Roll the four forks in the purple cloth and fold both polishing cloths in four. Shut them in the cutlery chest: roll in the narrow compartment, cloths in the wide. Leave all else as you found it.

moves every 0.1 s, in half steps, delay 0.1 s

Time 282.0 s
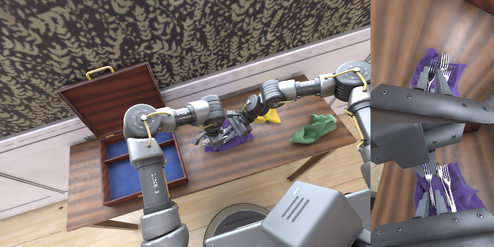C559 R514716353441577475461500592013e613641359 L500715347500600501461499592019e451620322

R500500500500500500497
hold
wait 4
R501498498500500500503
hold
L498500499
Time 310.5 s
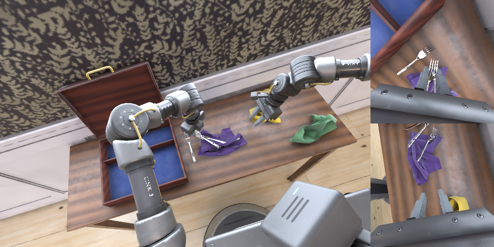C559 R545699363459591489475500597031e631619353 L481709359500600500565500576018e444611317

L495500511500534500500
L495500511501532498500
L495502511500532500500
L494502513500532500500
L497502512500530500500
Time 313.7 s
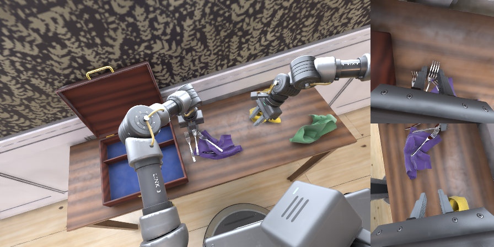C559 R545699363459591489475500597031e631619353 L477720368501600500599499517026e449620321

L502462492
L503456490
L503464490
L503480490500498500500
L504494491500494500500
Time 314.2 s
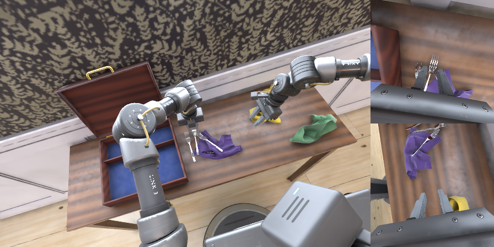C559 R545699363459591489475500597031e631619353 L478711366501600500599499517026e447614319

L506500492500490500500
L507500490500486500500
L509500491500482500500
L509500491500478500500
L511500492500476500500
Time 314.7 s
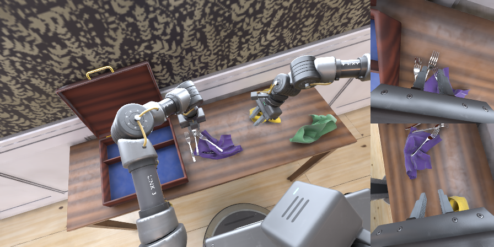C559 R545699363459591489475500597031e631619353 L480711364501600500595499530026e446614319

L511500492500474500500
L512500493500470500500
L512500493500468500500
L512500493500466500500
L514500493498464499500
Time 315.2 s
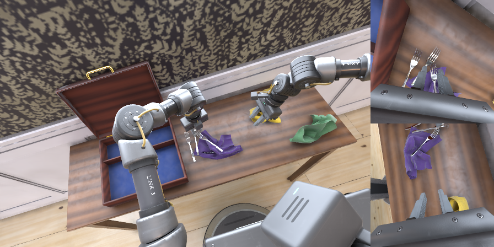C559 R545699363459591489475500597031e631619353 L483711362501600501584499554026e446616319

L514500493500464500500
L516500494500462500503e507504503
L515500492500462500500e505502503
L515500492500460500500
L514500493500460500500
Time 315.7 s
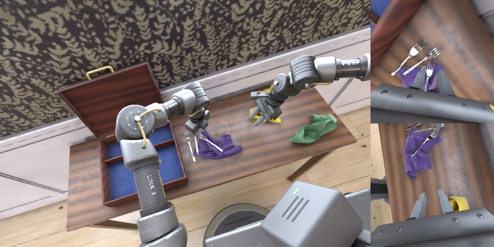C559 R545699363459591489475500597031e631619353 L486711361500600501562499579029e447618320

L515500496500462500500
L513500495500462500500
L516500494500462500500
L514500493500462500500
L513500495500464500500
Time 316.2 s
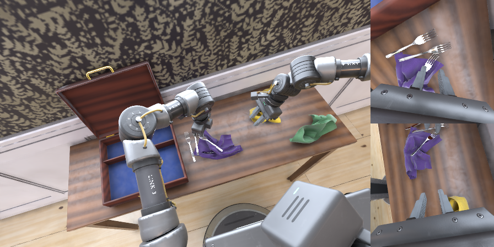C559 R545699363459591489475500597031e631619353 L490711359500600501532499595029e448620321

L511500496500466500500
L511500496500470500500e508498502
L511500496500472500500e511488501
L511498496500474500500e509488500
L510498498500476500500e506496501
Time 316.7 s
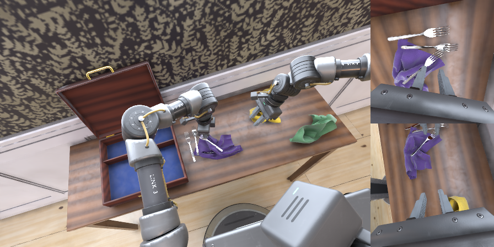C559 R545699363459591489475500597031e631619353 L493711359500600501506499600029e450620321

L507500499500480500500e508498502
L505500498500484500500
L504500497500488500500
L503500499500490500500
L502508501
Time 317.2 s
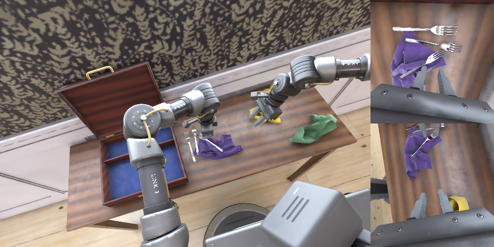C559 R545699363459591489475500597031e631619353 L494711358500600501492499600029e451620321

L500520500
L500526500
hold
L501504498
L501500498
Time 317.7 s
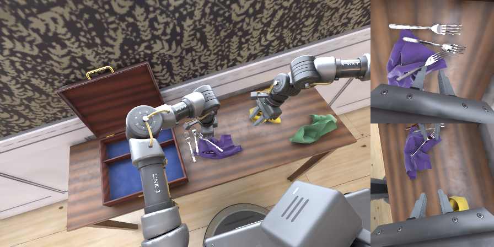C559 R545699363459591489475500597031e631619353 L495715358500600501492499600029e451622322

hold
hold
L498496499500508500500
L496490498500516500500
L494488499500522500500
L492488498500524500500
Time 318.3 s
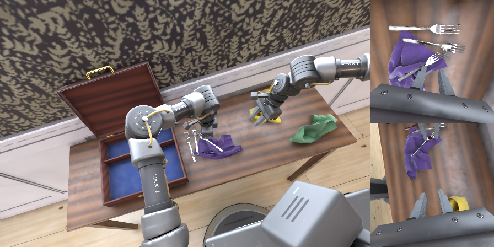C559 R545699363459591489475500597031e631619353 L494714358500600501499499600029e451621322

L492488498500528500500
L492492498500528500500
L492496498500530500500
L490498497500534500500
L489500499500538500500
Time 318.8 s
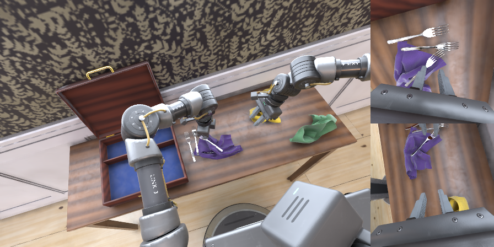C559 R545699363459591489475500597031e631619353 L492712358500600501523499597029e449618321

L487500500500540500497
L486502502500540500500
L486502502500540500500
L488502501498536499500e497488496
L488502501500532500500
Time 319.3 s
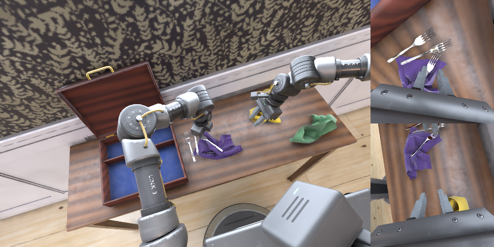C559 R545699363459591489475500597031e631619353 L489713358500600501555499584026e447617320

L492504503500524500500
L495506502500516500500
L497518501
L498528499
L501528498
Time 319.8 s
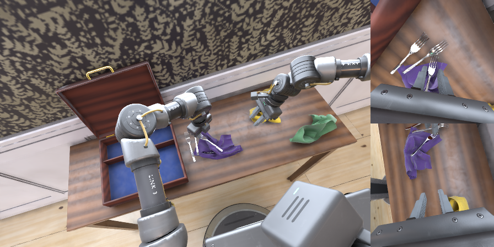C559 R545699363459591489475500597031e631619353 L487715358501600500567500574026e448618320

L500520500
L500514500
L500512500
L501510498
L500508500
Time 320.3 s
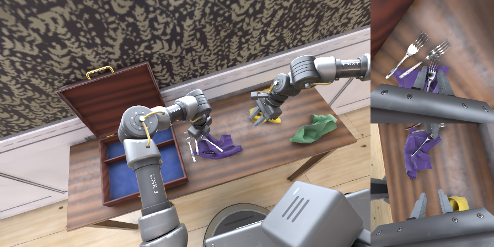C559 R545699363459591489475500597031e631619353 L487720358500600500567500574026e448621321

hold
hold
hold
hold
hold
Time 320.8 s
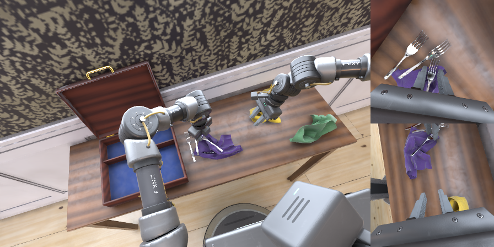C559 R545699363459591489475500597031e631619353 L488720358501600501567499574026e448621321

L496500500
L492498503500500500493
hold
hold
hold
L500500500500500500489
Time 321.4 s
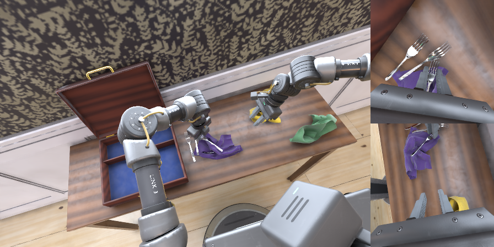C559 R545699363459591489475500597031e631619353 L487720359501600501567499574019e447621321

hold
L500500500500500500493
hold
hold
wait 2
L500496500
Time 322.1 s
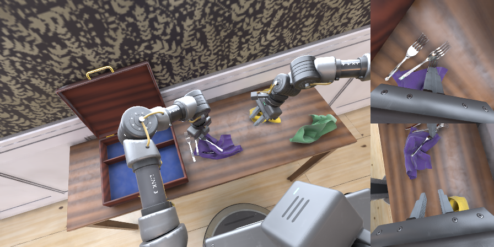C559 R545699363459591489475500597031e631619353 L487720359501600501567499574000e447621321

L500490500
L500482500
L500476500
L500470500
L500466500
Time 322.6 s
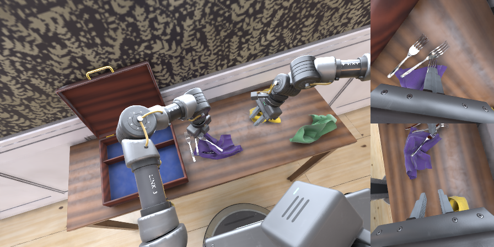C559 R545699363459591489475500597031e631619353 L487715359501600501567499574000e447618320

L500466500
L501470498
L501474498
L500480500
L499488502
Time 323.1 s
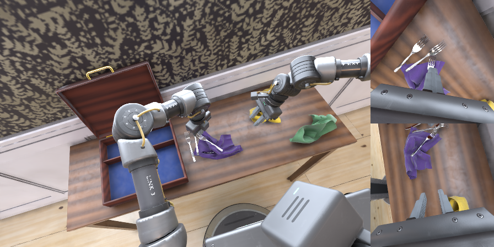C559 R545699363459591489475500597031e631619353 L487708359501600501567499574000e446613319

hold
hold
L513502486500500500510
L526506475500500500516
L536508466e516496503
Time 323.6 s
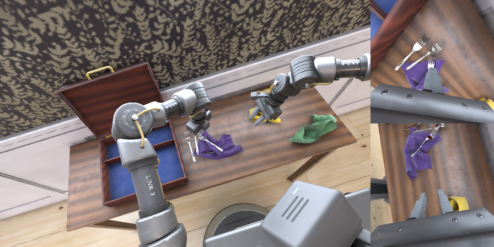C559 R545699363459591489475500597031e631619353 L489708357501600501567499574002e447613319

L537510464500500500518e516496503
L533514467e513502504
L525518476e508514506
L513530486
L504540495
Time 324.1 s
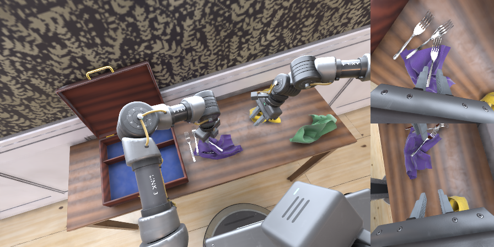C559 R545699363459591489475500597031e631619353 L496712350501600501567499574020e450615320

L500536500
L498524499
L498514499
L500510500
L500506500
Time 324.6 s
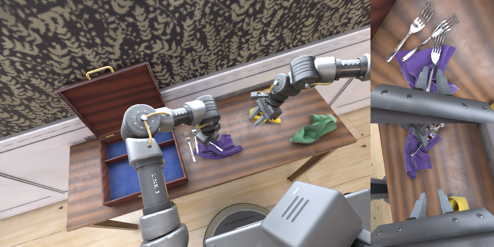C559 R545699363459591489475500597031e631619353 L496719350501600501567499574020e450619321

L500504500
L500502500
hold
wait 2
L500500500500500500490
hold
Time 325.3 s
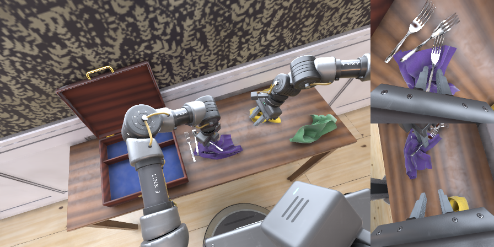C559 R545699363459591489475500597031e631619353 L496719350501600501567499574019e450620321

hold
hold
L500500500500500500496
hold
hold
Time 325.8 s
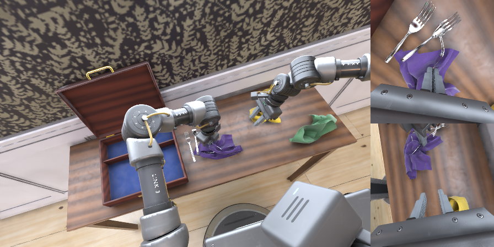C559 R545699363459591489475500597031e631619353 L496719350501600500567499574004e450620321

L501500498500500500495
hold
hold
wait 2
L498496499
L498490499
